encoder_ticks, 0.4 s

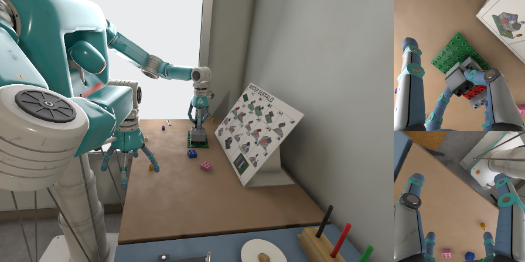R joints 49 54 -74 135 59 -87 -1, 272 -201 111, 0 1 -100, 0 100 1, 126, tips 0 -73 123, 72 0 123, 0 72 123, -72 0 123. L joints 44 34 -43 84 54 -94 -139, 490 231 85, 0 -2 -100, 100 -2 0, 24, tips 0 19 122, 81 0 120, 0 -19 122, -81 0 120. Torso joints 524. Base. Camera 410 -724 478, 7 90 -42, 100 -5 6
2601,2665,1210,3580,2721,1061,2035,126,0,-73,123,72,0,123,0,72,123,-72,0,123,2546,2437,1562,3000,2664,975,471,24,0,19,122,81,0,120,0,-19,122,-81,0,120,524,0,0,2048

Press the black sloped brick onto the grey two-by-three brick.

2602,2665,1210,3580,2721,1061,2036,126,0,-73,123,72,0,123,0,72,123,-72,0,123,2544,2438,1562,3002,2664,975,472,27,0,21,122,83,0,119,0,-21,123,-83,0,119,524,0,0,2048
